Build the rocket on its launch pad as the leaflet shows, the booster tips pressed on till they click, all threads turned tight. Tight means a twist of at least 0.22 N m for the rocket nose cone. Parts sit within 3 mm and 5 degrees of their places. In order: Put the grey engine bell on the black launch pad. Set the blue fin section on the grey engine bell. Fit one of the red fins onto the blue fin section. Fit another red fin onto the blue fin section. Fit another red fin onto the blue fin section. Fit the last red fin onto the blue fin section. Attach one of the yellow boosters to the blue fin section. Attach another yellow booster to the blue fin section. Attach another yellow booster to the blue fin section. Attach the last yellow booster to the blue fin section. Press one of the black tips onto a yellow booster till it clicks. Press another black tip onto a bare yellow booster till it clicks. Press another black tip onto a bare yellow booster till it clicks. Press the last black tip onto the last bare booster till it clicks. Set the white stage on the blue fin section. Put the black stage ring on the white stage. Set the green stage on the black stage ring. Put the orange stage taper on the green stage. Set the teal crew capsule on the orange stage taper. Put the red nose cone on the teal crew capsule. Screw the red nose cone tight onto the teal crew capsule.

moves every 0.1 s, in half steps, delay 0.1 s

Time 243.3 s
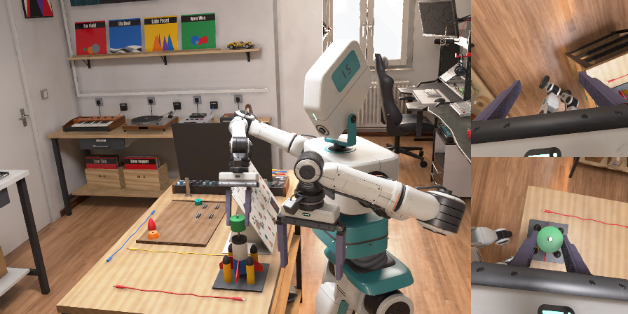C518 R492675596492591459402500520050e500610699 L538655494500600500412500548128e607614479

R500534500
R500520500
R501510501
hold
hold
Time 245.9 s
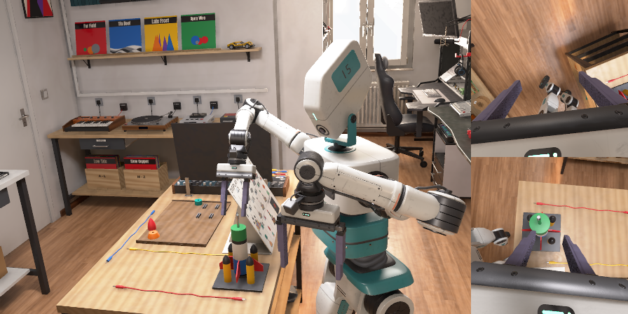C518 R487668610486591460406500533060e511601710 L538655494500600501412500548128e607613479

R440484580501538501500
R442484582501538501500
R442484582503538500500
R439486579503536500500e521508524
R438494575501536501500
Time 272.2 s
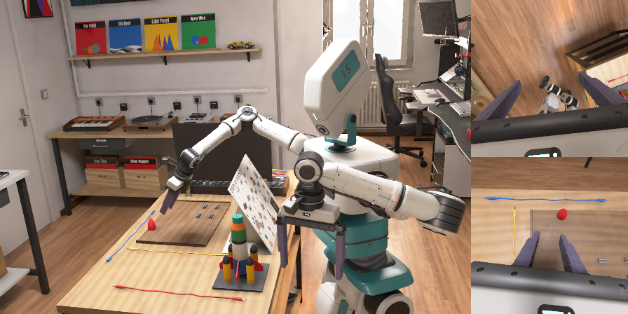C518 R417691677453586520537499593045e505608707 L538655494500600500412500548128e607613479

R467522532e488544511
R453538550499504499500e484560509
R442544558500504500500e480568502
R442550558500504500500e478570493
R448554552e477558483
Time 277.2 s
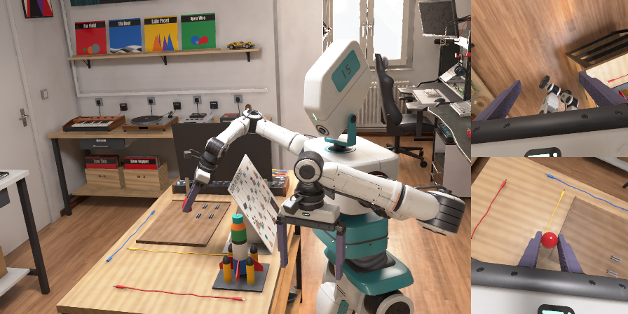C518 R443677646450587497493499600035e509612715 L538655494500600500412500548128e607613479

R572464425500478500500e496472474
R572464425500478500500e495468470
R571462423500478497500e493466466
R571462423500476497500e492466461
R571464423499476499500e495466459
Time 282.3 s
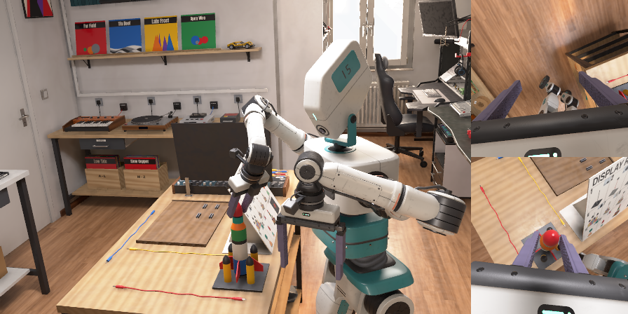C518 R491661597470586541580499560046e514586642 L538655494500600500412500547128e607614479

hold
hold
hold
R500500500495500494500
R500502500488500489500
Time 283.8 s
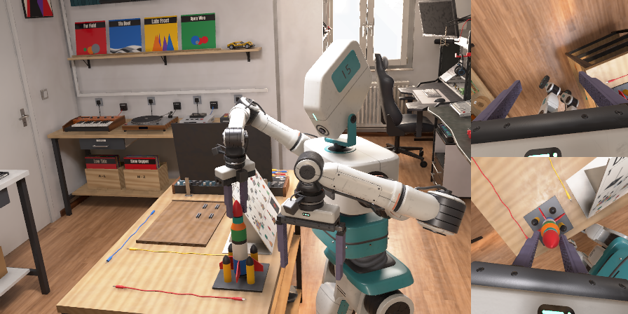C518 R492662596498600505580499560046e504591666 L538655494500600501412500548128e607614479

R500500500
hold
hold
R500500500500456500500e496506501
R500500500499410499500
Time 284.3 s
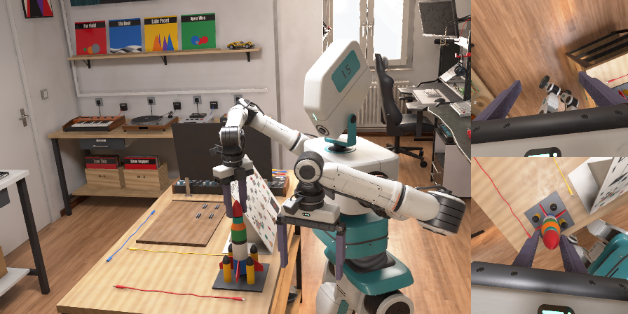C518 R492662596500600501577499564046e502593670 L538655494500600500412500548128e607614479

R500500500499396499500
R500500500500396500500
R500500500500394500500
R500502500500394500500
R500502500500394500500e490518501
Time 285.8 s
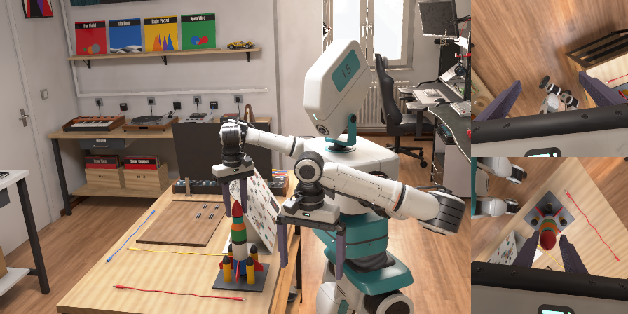C518 R492662596500600501414501448046e493611669 L538655494500600500412500548128e607613479

R500500500499394499500
R500498500500396500500e499504499
R500500500500394500500e501494499
R500500500500394500500
R500500500500402500500e499504499
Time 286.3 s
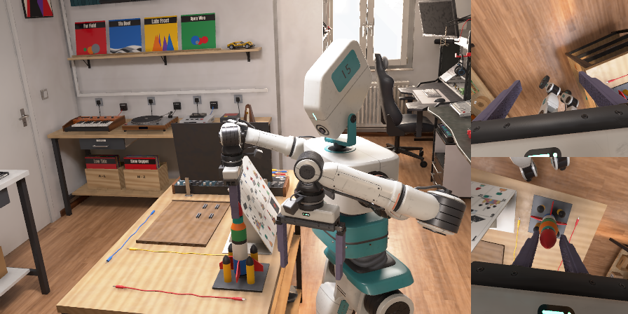C518 R492662596500600500497500400046e493611669 L538655494500600500412500548128e607613479

R500502500500438500500
hold
hold
R500500500500500500482
hold
hold
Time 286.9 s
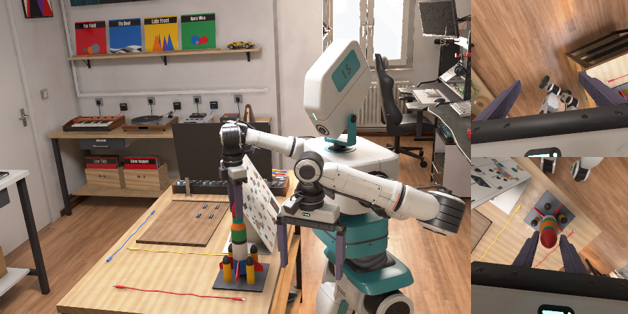C518 R492662596500600500534500406046e493612669 L538655494500600500412500548128e607613479

hold
hold
hold
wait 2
R502500496499544499500
R502500496500588500500
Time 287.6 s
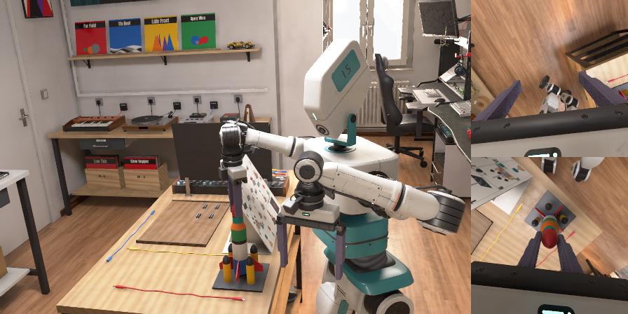C518 R491662597500600501530501405035e493612669 L538655494500600500412500548128e607613479

R502500496500604500500
R503500495500604500500e508478503
R502500493500604500500
R502500493500606500500
R502500493499606501500
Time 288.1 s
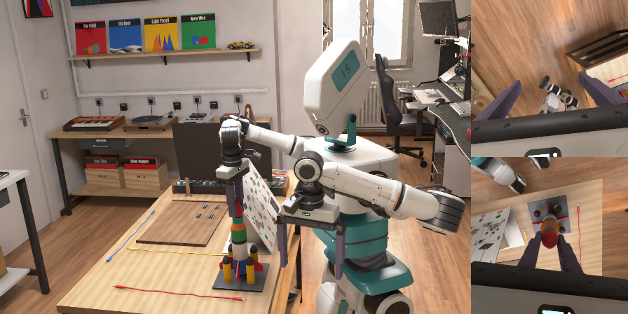C518 R492662597501600501439502421035e495607670 L538655494500600500412500548128e607613479

R502500493499604501500
R500500492499604501500e513474499
R499500493500606503500
R499502493500606503500
R497502494499606501500
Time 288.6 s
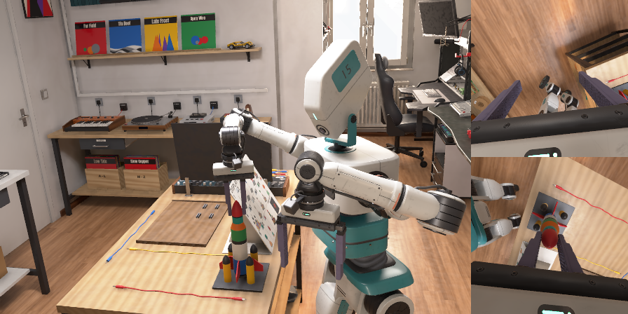C518 R492662597501600501400501506035e497602671 L538655494500600500412500548128e607614479

R496502493500606503500e514474498
R496502493500606503500e516470497
R495502494500604503500e516472497
R493502495500604503500e517474495
R493502495501606501500e519474494
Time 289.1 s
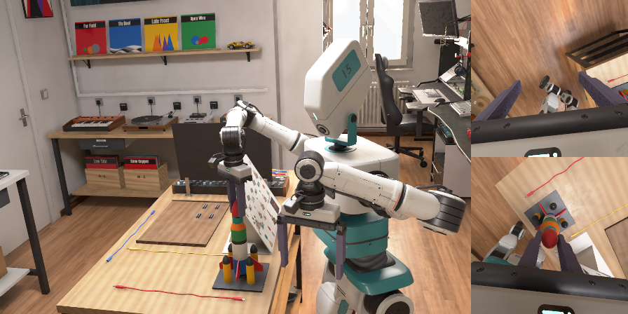C518 R493662597501600501449500586035e501595671 L538655494500600500412500548128e607613479

R492502494501606501500e520472493
R490500495503606503500
R492502497503606503500
R492502497503606503500
R493500498503606503500
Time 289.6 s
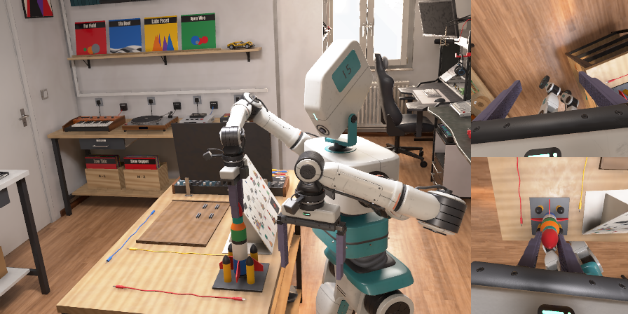C518 R493663597501600500544499590035e506588670 L538655494500600500412500548128e607614479

R492500497501606501500
R493500498501604501500
R493500498501604501500e532468479
R494500500503598500510
R496500498503562500509
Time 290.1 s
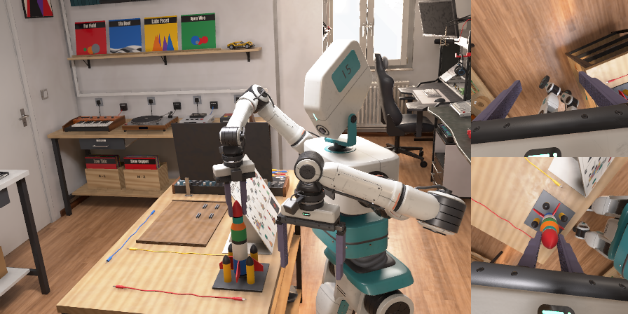C518 R492663596501600500599499515035e513580667 L538655494500600500412500548128e607614479

R496500498501524501500
R497500500
hold
hold
hold
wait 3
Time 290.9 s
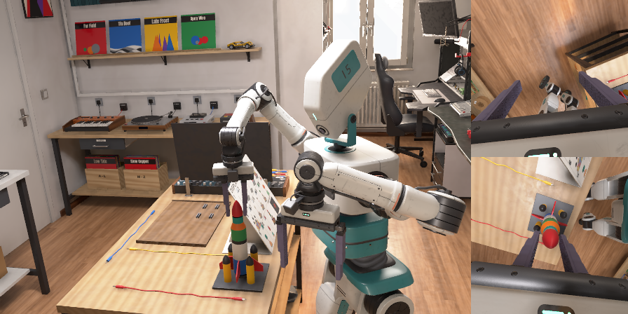C518 R492663596500600500600500496044e516578665 L538655494500600500412500548128e607614479

hold
hold
R500500500500456500500
R500500500499410499500
R500500500499394499500
R500500500500394500500
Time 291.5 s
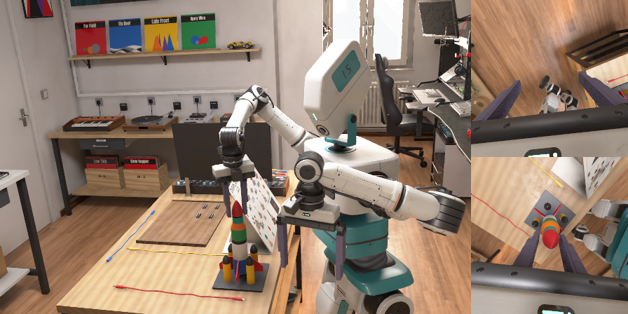C518 R492663596501600500592499538044e513581667 L538655494500600500412500548128e607614479

R500500500500394500500
R500500500500394500500
R500500500500394500500
R500500500500394500500e481524506
R500500500499394499500
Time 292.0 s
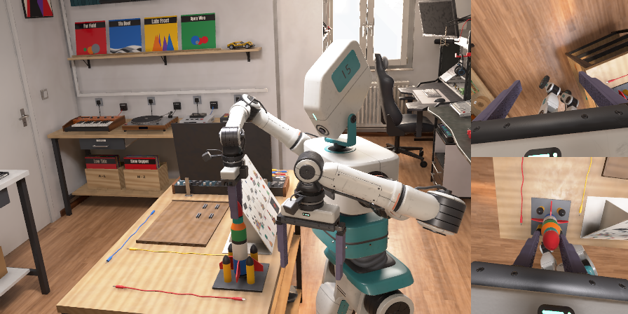C518 R492663596500600501517499599044e505589669 L538655494500600500412500548128e607614479

R500502500499394499500
R500502500499394499500
R500500500500394500500e487522501
R500500500500394500500
R500500500500394500500
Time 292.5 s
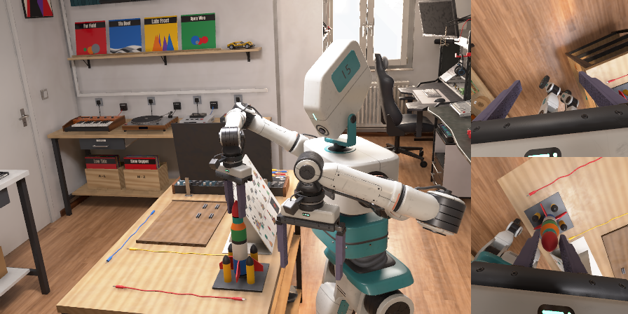C518 R492663596501600501426500567044e500596671 L538655494500600500412500548128e607614479

R500500500499394499500
R500500500499394499500e489520499
R500500500500394500500
R500500500500394500500
R500500500499394499500
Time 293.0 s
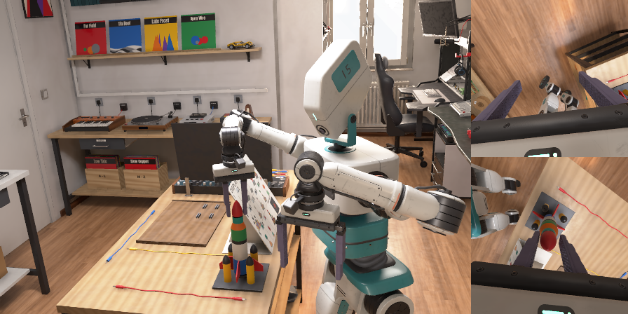C518 R492663596500600501404500473044e497603670 L538655494500600500412500548128e607614479

R500500500499394499500
R500502500500394500500e493516495
R500502500500394500500
R500500500500394500500
R500500500500402500500
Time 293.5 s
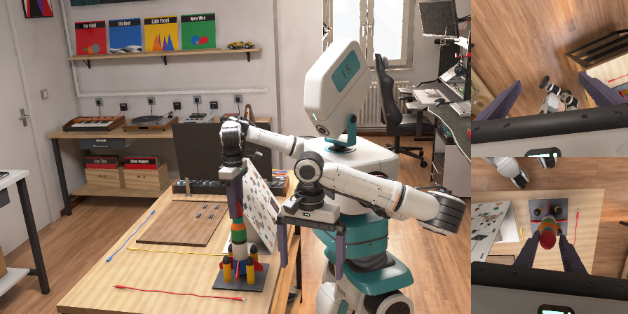C518 R492663596501600500471500404044e494609670 L538655494500600500412500548128e607614479

R500500500500438500500
hold
hold
R500500500500500500484
hold
hold
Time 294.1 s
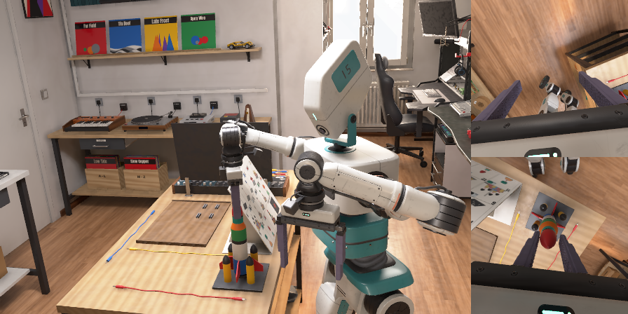C518 R492663596501600500509500400044e493612669 L538655494500600500412500548128e607614479

hold
hold
hold
R500500494500502500493
hold
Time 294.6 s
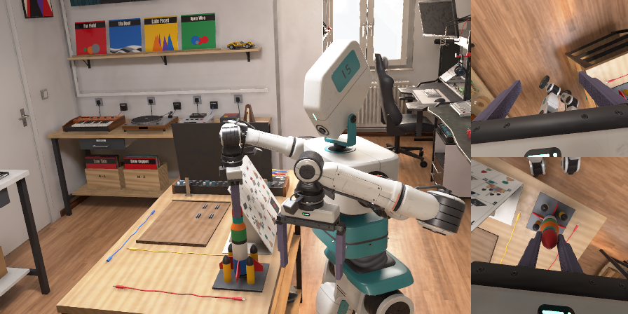C518 R492663597500600501509501400035e493612670 L538655494500600500412500548128e607614479

R500500494500500500504
hold
R500500494500508500500
R500500494500544500500
R500500494500584500500e507480502
R500500494500604500500
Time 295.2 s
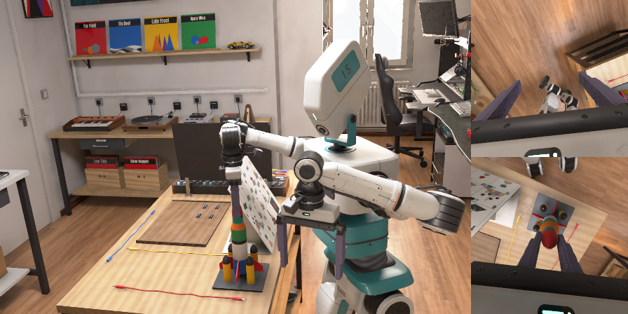C518 R492663597501600501495501400035e493611669 L538655494500600500412500548128e607614479

R500500494499606501500
R500500494499606501500
R500500494500608500500e511474501
R499500493501608501500
R499500493501608501500
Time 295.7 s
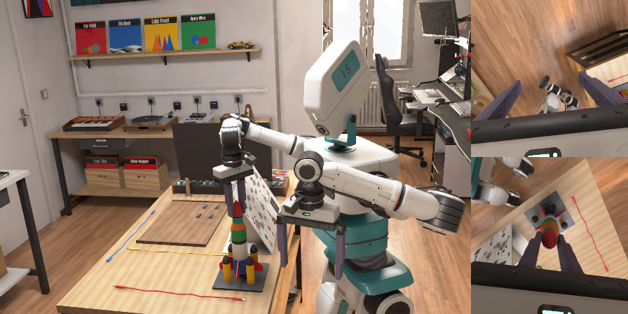C518 R492663597501600501414501449035e496605671 L538655494500600500412500548128e607614479

R499500493499608501500
R497502494499608501500
R497502494499606501500e514474501
R496502493500606503500
R496502493500608503500
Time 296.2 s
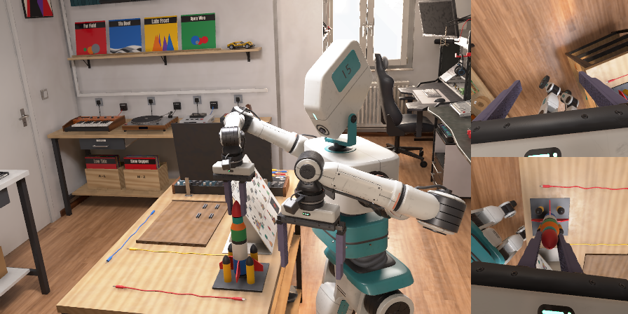C518 R492663597501600501410501545035e499599671 L538655494500600500412500548128e607614479

R495502494500608503500
R495502494500608503500
R493502495501608501500e520468493
R493502495501608501500
R493500495503608503500
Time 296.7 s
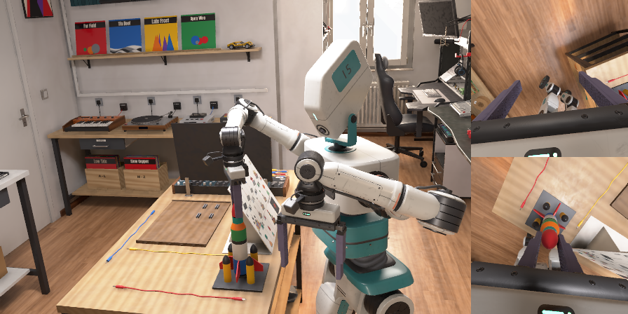C518 R493663597502600500489500599035e503592671 L538655494500600500412500548128e607613479

R493500495503606503500
R495500497503606503500
R495500497501608501500
R495500497501608501500e531468483
R495500497501608501500
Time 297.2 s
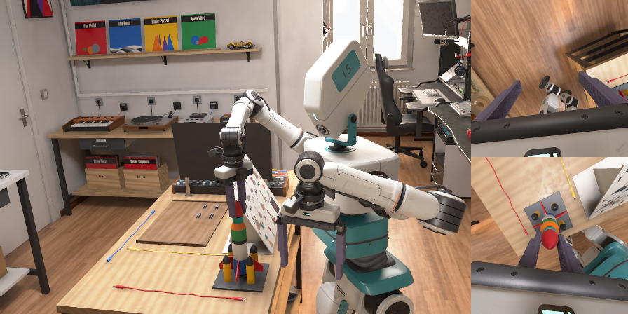C518 R492663597501600500578499563035e509585669 L538655494500600500412500548128e607613479

R495500497501600501510
R495500497501562501500
R497500497500524500500
R499500499
hold
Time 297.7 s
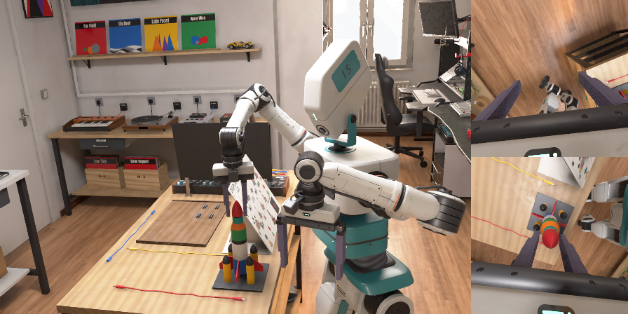C518 R492663596501600500600499500045e514579666 L538655494500600500412500547128e607614479

hold
hold
R500500500500456500500
R500500500500410500500
R499500501500394500500
R499500501500394500500
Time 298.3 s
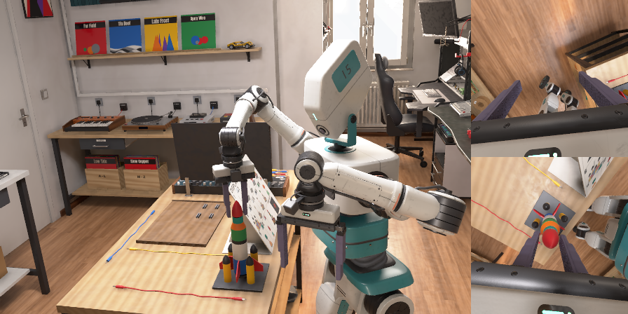C518 R492663596501600501595499532045e511582667 L538655494500600500412500548128e607614479

R500500500499396499500
R500502500499396499500e478524509
R500502500500394500500
R501500499500394500500
R500500500499394499500
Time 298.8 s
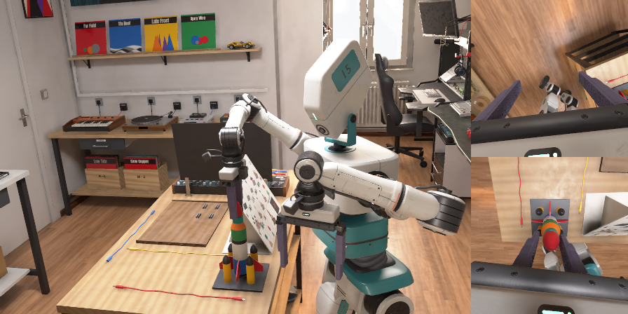C518 R492663596501600501524499597045e505589669 L538655494500600500412500548128e607613479

R500500500499394499500
R500500500500394500500
R500500500500396500500e489520502
R500500500499396499500
R500500500499394499500
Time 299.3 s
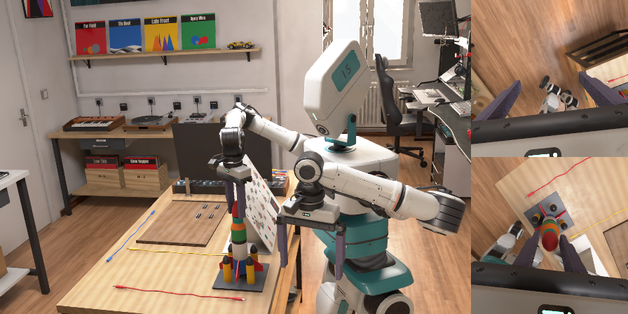C518 R492663596500600501431500573045e500597670 L538655494500600500412500548128e607614479

R500502500499394499500
R500502500500394500500
R500500500500394500500e492518500
R500500500499394499500
R500500500499394499500
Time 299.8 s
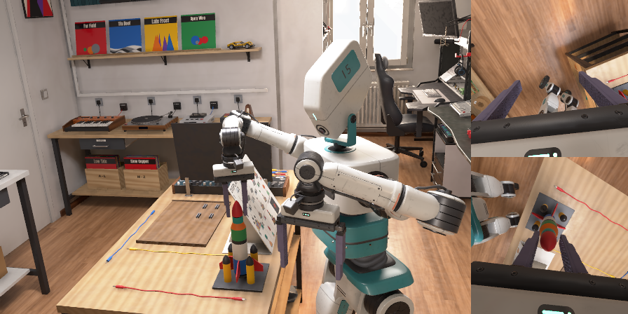C518 R492663596500600501402500481045e496603670 L538655494500600500412500548128e607614479

R500500500500396500500
R500500500500396500500e493516495
R501500499500394500500
R500500500500394500500
R500500500500402500500
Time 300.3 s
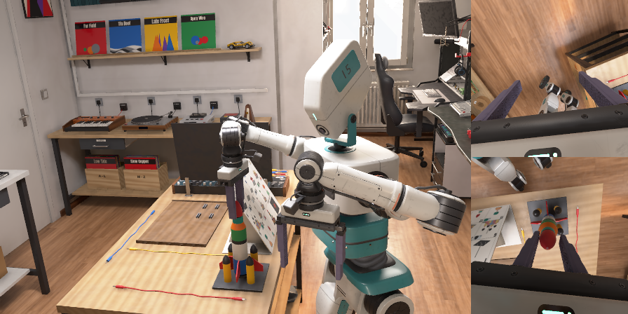C518 R492663596500600500463500407045e494609670 L538655494500600500412500548128e607614479

R500500500500438500500
hold
hold
R500500500500500500483
hold
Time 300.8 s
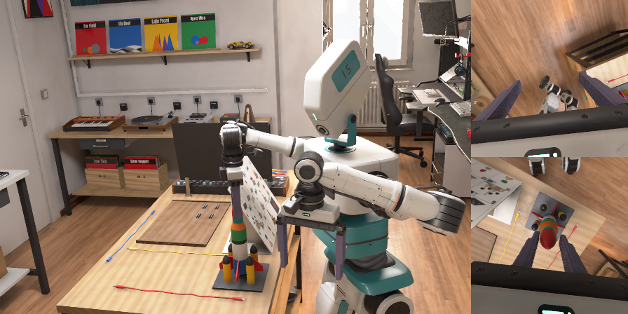C518 R492663596500600500510500401045e493612669 L538655494500600500412500548128e607614479

hold
hold
hold
hold
hold
R500500494500500500504
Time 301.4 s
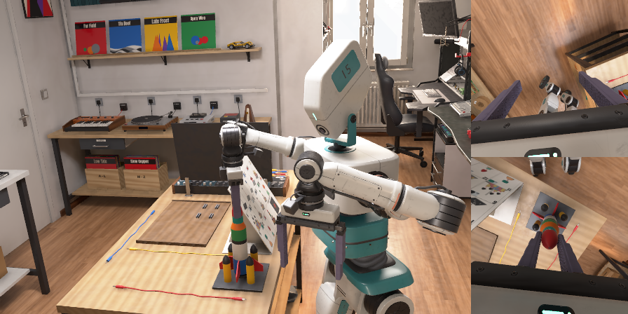C518 R492663597500600501510501401034e493612670 L538655494500600500412500548128e607614479

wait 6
R500500494500544500500e506486500
R500500494500590500500
R500500494500606500500
R500500494500606500500
R500500494500608500500
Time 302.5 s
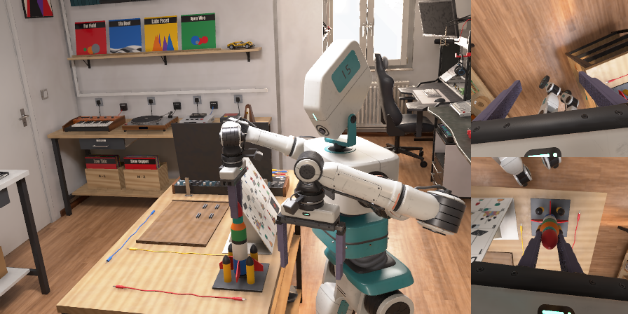C518 R492663597501600501459501409034e494609670 L538655494500600500412500548128e607614479

R499500493500608500500e510474499
R499500493501608501500
R497500494501608501500
R499502496499606501500
R499502496499606501500
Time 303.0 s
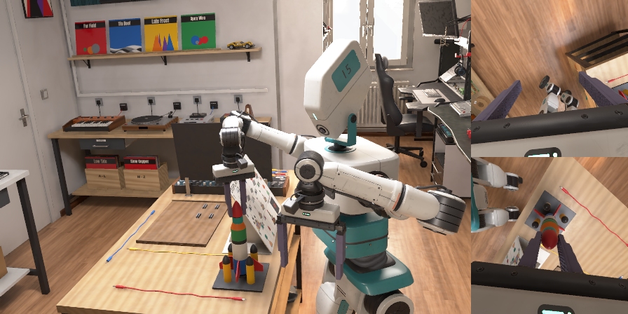C518 R492663597501600501401501485034e496603670 L538655494500600500412500548128e607614479

R497502494500608500500e514472498
R496500493501608501500
R496500493501608501500
R496502496500608503500
R496502496500608503500
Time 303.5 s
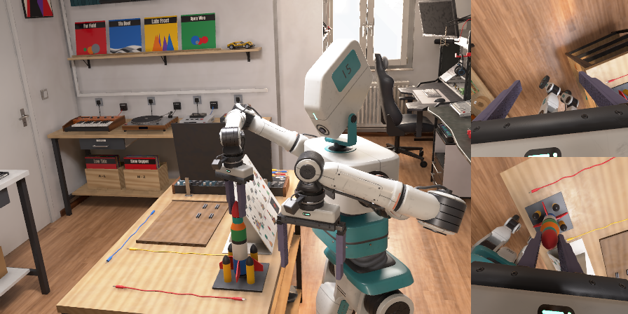C518 R492663597501600501434500575034e500597671 L538655494500600500412500548128e607613479

R495502494501608501500
R495500494501606501500e523468490
R495500497501608501500
R495502497501608501500
R495500497503608500500
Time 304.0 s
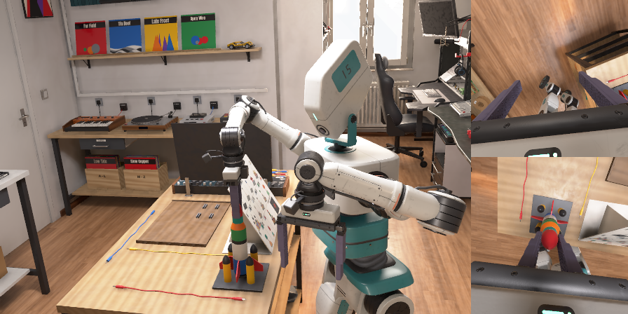C518 R492663597501600500527500596034e505590670 L538655494500600500412500547128e607614479

R495500497503608500500
R495500497504608502500
R495500497504606502500e531466478
R496500496503600500510
R496500496500564500500
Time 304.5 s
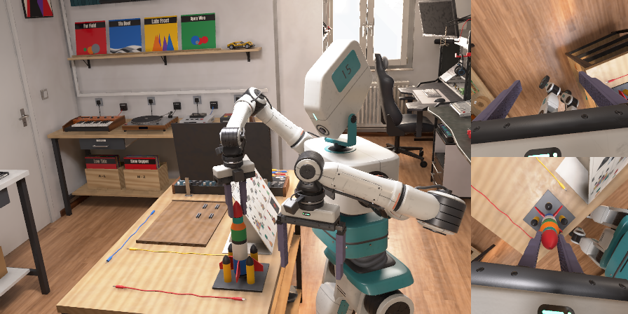C518 R492663597501600500596499529035e511582667 L538655494500600500412500548128e607613479

R496500496500524500500
hold
hold
R501500501
hold
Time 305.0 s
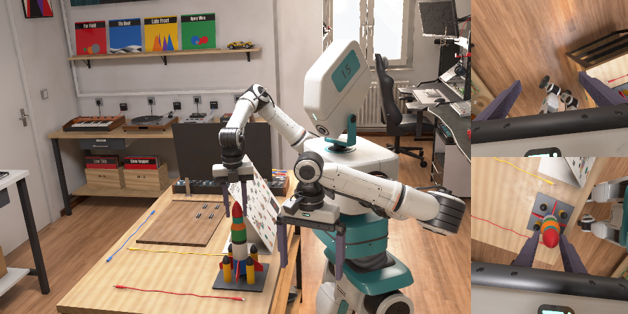C518 R492663596501600500600499501045e513580666 L538655494500600500412500548128e607614479

hold
hold
R500500500500456500500
R500500500500412500500
R500500500500396500500
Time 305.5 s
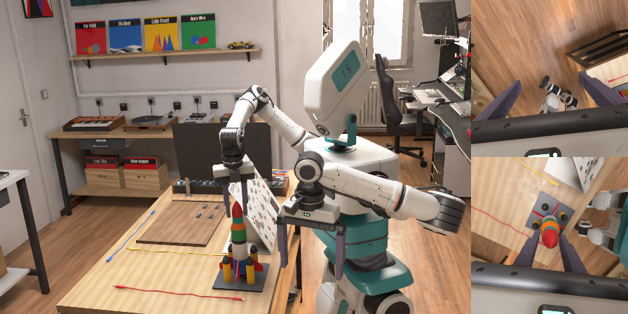C518 R492663596501600501597499524045e513581666 L538655494500600500412500548128e607614479

R500500500500396500500
R500500500499396499500
R500502500499394499500
R499502501500394500500e481524506
R500500500500396500500
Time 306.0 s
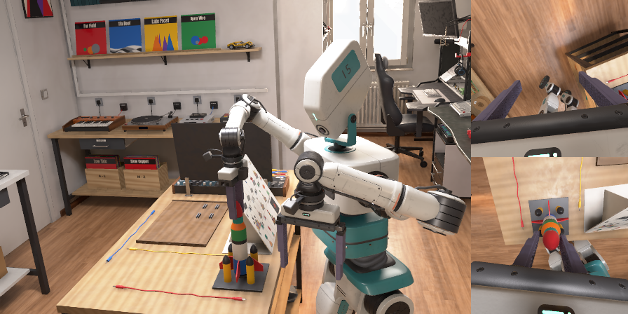C518 R492663596501600501533499594045e505589670 L538655494500600500412500548128e607614479

R501500499499396499500
R500500500499396499500
R499500501500396500500
R500500500500394500500e487520501
R500500500499394499500
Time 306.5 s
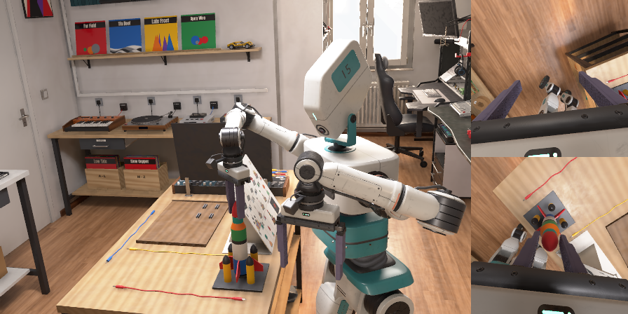C518 R492663596501600501439500579045e500596670 L538655494500600500412500548128e607614479

R500500500499396499500
R499500499499396499500
R500500500500396500500
R500502500500396500500e492518500
R500502500499394499500
